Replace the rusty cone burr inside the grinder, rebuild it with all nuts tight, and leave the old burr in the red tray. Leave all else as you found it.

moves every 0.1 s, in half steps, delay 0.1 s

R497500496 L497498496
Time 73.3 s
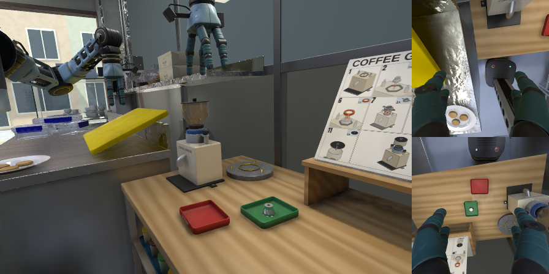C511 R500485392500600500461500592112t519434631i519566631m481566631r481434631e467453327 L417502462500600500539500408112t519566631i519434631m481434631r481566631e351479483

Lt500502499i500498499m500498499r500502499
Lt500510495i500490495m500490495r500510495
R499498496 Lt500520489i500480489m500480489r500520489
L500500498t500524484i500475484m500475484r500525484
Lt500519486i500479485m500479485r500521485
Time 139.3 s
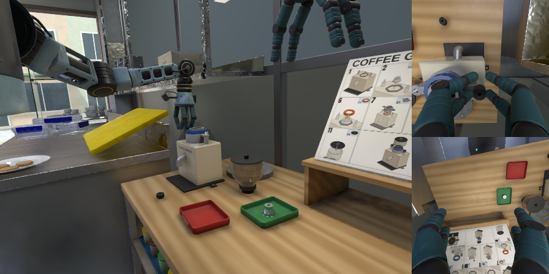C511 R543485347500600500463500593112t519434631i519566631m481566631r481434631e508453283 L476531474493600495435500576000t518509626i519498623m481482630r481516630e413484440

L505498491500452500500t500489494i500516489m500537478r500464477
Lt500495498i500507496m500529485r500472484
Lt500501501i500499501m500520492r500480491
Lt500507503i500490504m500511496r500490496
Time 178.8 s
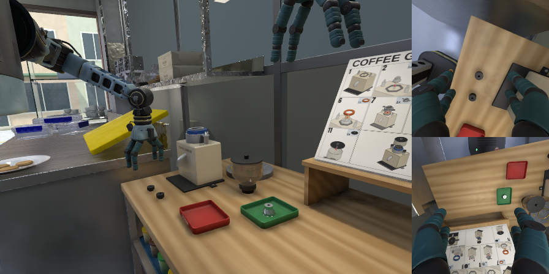C511 R543485347500600500463500593112t519434631i519566631m481566631r481434631e508453283 L444548444495600505565499576091t519554631i519446631m481446631r481554631e378458440

L537346514496520499500e489480494
L554354521496522499500
L576368530496522499500
L598390541496520499500
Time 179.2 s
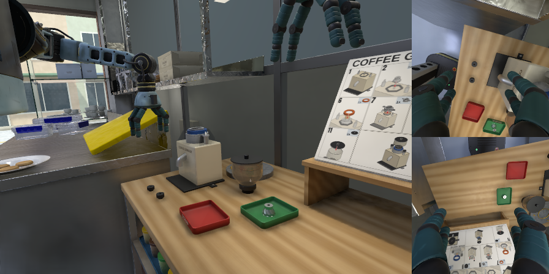C511 R543484347500600500463500593112t519434631i519566631m481566631r481434631e508453283 L452523448497600503574500567091t519554631i519446631m481446631r481554631e378459440

L615420548495518497500e639656518
L630452551496518499500e665608505
L638484548498518498500e663544495
L633518545502520498500e646514486
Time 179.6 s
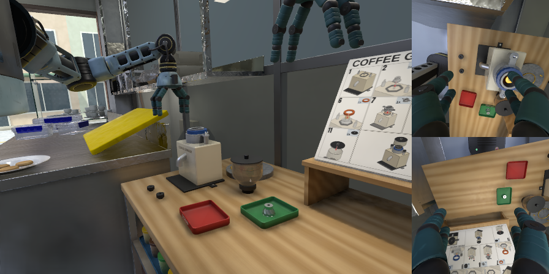C511 R544485348500600500463500593112t519434631i519566631m481566631r481434631e508453283 L477513459498600499582502558091t519554631i519446631m481446631r481554631e403479442

L607548537504518497500
L567570523503514495500
L530582511
L507584503
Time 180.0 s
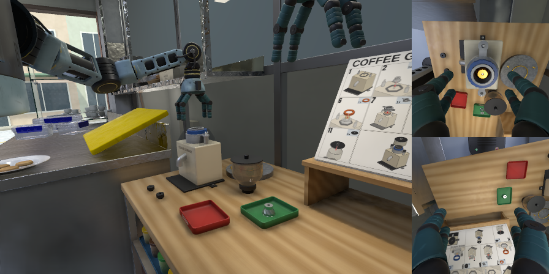C511 R544485347500600500463500593112t519434631i519566631m481566631r481434631e508453283 L488525463499600499586501552091t519554631i519446631m481446631r481554631e417482440

L500578498
L499568496
L501552496
hold
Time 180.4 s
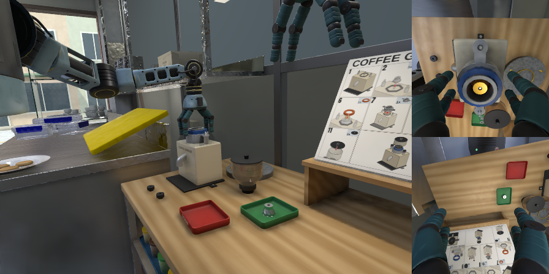C511 R544485347500600500463500593112t519434631i519566631m481566631r481434631e508453283 L489537463500600500586500551091t519554631i519446631m481446631r481554631e416486439

hold
hold
hold
hold
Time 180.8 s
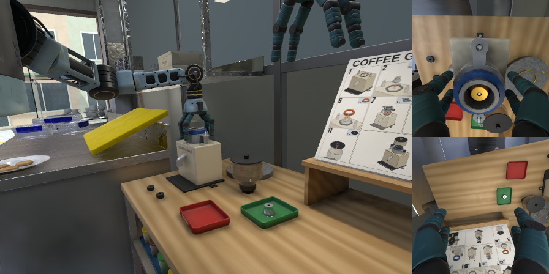C511 R543485347500600500463500593112t519434631i519566631m481566631r481434631e508453283 L489537463500600500586500551091t519554631i519446631m481446631r481554631e416486439

Lt500490500i500511500m500510500r500489500
Lt500488500i500512500m500512500r500488500
Lt500489500i500512500m500511500r500488500
Lt500499500i500501500m500501500r500500499
Lt500497500i500508500m500509500r500492500
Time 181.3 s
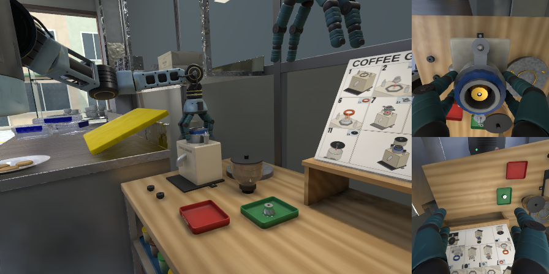C511 R543485347500600500463500593112t519434631i519566631m481566631r481434631e508453283 L489537463500600500586500551074t519545631i519454631m481453631r481546631e415486439

L497498496t500490500i500519500m500520500r500481500
Lt500484499i500527498m500528498r500473498
Lm500526498
L500488498i500524498r500473498
L500468498i500523497
L500442498
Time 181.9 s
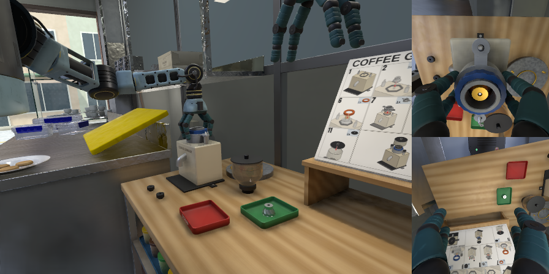C511 R543485347500600500463500593112t519434631i519566631m481566631r481434631e508453283 L488535463500600500586500551070t519543631i519457632m481455631r481545631e415486439

L499418496i500524497
L501404492
L501400484
L505420459
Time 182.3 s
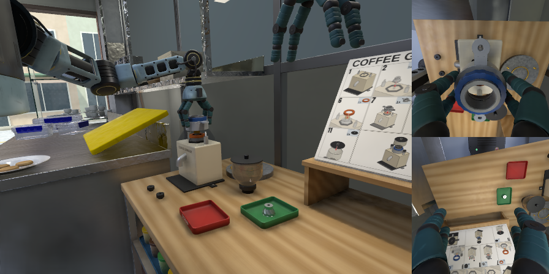C511 R543485347500600500463500593112t519434631i519566631m481566631r481434631e508453283 L489521463500600500586500551070t519543631i519457632m481455631r481545631e416481440

L515460417
L525504378
L529538355
L529558347
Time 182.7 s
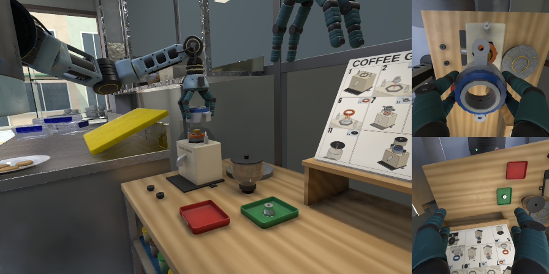C511 R543485347500600500463500593112t519434631i519566631m481566631r481434631e508453283 L493519445500600501586499552070t519543631i519457632m481455631r481545631e418483439

L529568347
L529572347
L529572347498502500500
L529572345
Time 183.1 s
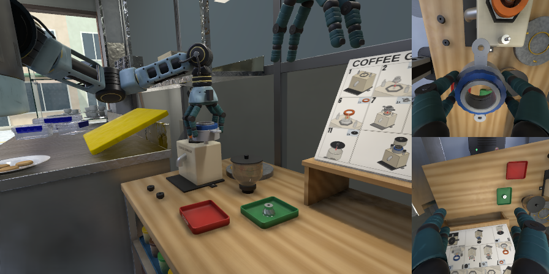C511 R543485347500600500463500593112t519434631i519566631m481566631r481434631e508453283 L499533416500600501586500551070t519543631i519457632m481455631r481545631e424491434

L529572345
L529572347
L528572349e559550425
L528570349
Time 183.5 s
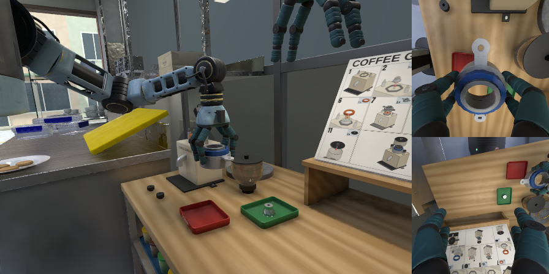C511 R544485347500600500463500593112t519434631i519566631m481566631r481434631e508453283 L504544393499600501586500551070t519543631i519457632m481455631r481545631e435499423

L528572349
L528574351
L528580353
L525584366
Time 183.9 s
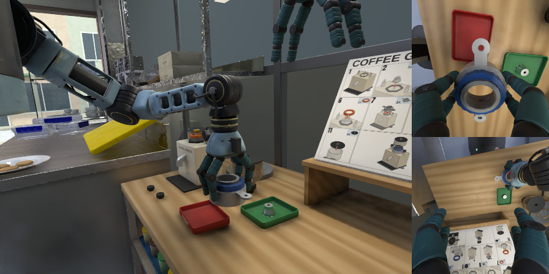C511 R544485347500600500463500593112t519434631i519566631m481566631r481434631e508453283 L510558368499600500586501551070t519543631i519457632m481455631r481545631e445506407

L520586389
L514580423
L505564459
L501542484
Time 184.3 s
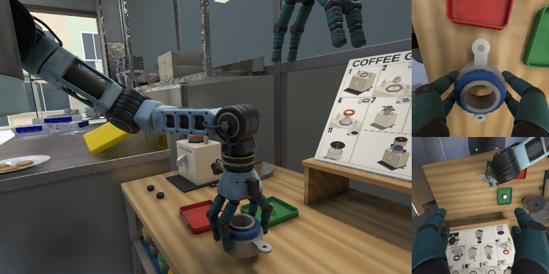C511 R544485347500600500463500593112t519434631i519566631m481566631r481434631e508453283 L513572352499600501586501551070t519543631i519457632m481455631r481545631e450509393

L498522498
hold
hold
hold
